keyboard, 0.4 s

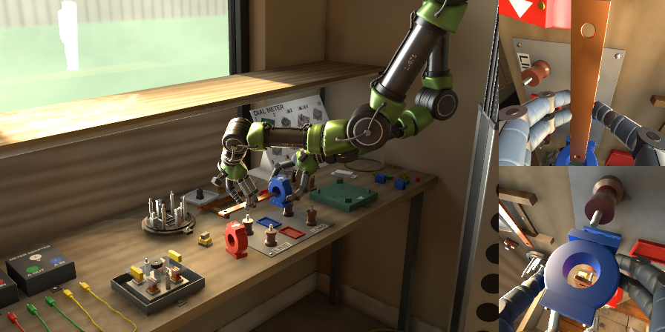R 95 596 1465, -67 71 -23, 66 41 -63, 68, tips 0 -43 145, 12 42 147, -12 42 147. L -19 595 1357, 28 96 6, -67 15 72, 19, tips 0 18 145, 12 -18 146, -12 -18 146. Base. Camera 702, 0 33 94, 100 1 0

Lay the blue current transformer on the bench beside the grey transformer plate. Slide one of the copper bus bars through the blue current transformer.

R> f14 x15 L> d39 f15 w37 x15
